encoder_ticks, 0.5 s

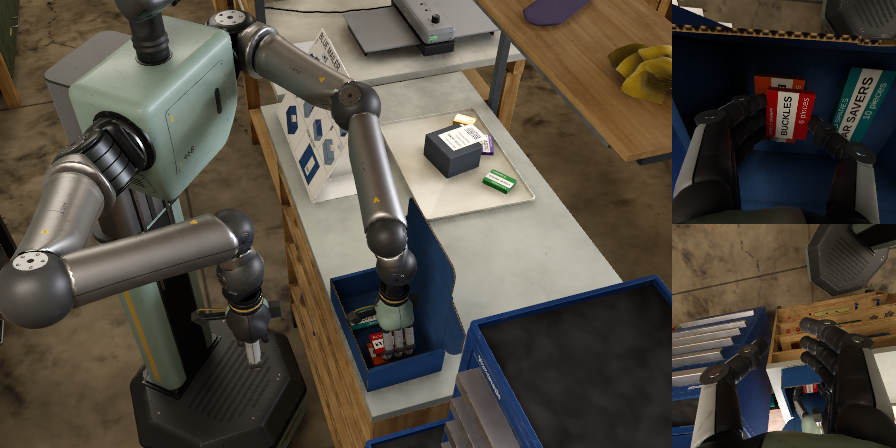R joints 122 61 -122 132 -77 8 32, 397 -295 181, 0 1 -100, -58 82 1, 37, tips 0 -28 145, 23 26 146, 0 26 147, -23 27 147. L joints 90 -11 -118 53 -64 16 109, 590 -77 38, 2 -4 -100, -66 75 -4, 44, tips 0 36 144, 23 -26 146, 0 -26 147, -23 -26 147. Torso joints 808. Base. Camera 831 -856 1225, -30 63 -72, 91 42 -1
3431,2744,657,3546,1172,2144,2414,37,0,-28,145,23,26,146,0,26,147,-23,27,147,3067,1923,701,2649,1321,2233,3292,44,0,36,144,23,-26,146,0,-26,147,-23,-26,147,808,0,0,2048

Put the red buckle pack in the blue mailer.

3432,2743,658,3546,1172,2145,2414,37,0,-28,145,23,27,146,0,27,147,-23,27,147,3064,1923,699,2649,1323,2232,3292,55,0,42,145,23,-33,146,0,-34,146,-23,-35,146,808,0,0,2048
